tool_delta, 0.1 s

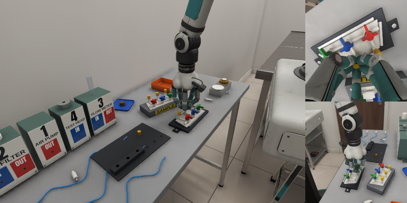R 112 396 665, 1 100 0, -86 1 51, 8, tips 0 -11 146, 11 -3 146, 7 10 146, -6 10 147, -12 -2 146. Camera 452, -2 49 87, 100 5 0

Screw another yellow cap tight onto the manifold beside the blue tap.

R500500501500500553492t500509495i490503494m492489492r507490493l509503495
